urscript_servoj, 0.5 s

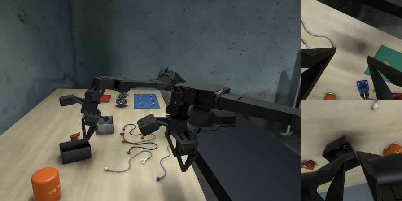R joints 28 55 27 0 80 21, 623 -167 85, 27 15 -95, -15 98 11, 22. L joints 55 32 61 3 87 57, 346 48 118, -4 -3 -100, -4 100 -3, 66. Camera 523 542 466, -17 -93 -32, -99 17 4
servoj([0.4936, 0.9540, 0.4691, -0.0003, 1.4039, 0.3621]) # right
rq_move(170) # right
servoj([0.9547, 0.5535, 1.0583, 0.0491, 1.5235, 0.9875]) # left
rq_move(0) # left

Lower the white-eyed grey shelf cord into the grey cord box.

servoj([0.6455, 0.9016, 0.5924, 0.0071, 1.4325, 0.8830]) # right
servoj([0.7944, 0.2083, 1.4673, 0.0411, 1.4548, 0.8249]) # left
